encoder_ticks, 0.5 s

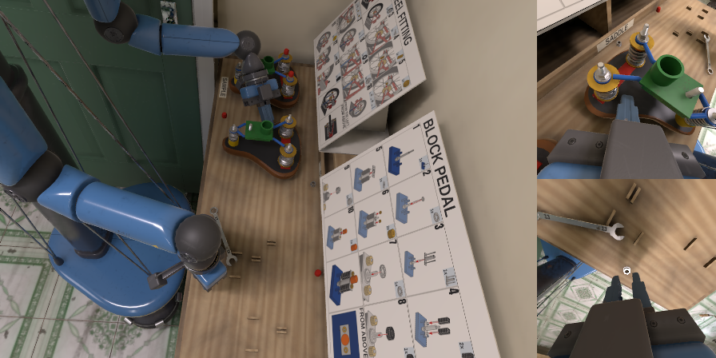R joints 19 -8 107 0 -99 -64, 370 -314 67, 0 0 -100, 71 -70 0, 22. L joints 8 -2 88 46 -71 -78, 500 118 66, 37 -64 -68, -87 -50 -1, 0. Torso joints 815. Base. Camera 432 -544 865, 7 52 -85, 99 3 11
2260,1961,3265,2047,916,1320,22,2133,2029,3047,2571,1243,1166,0,815,0,0,2048

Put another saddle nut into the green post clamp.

2258,1963,3215,2046,965,1310,22,2131,2031,3040,2567,1244,1167,0,815,0,0,2048
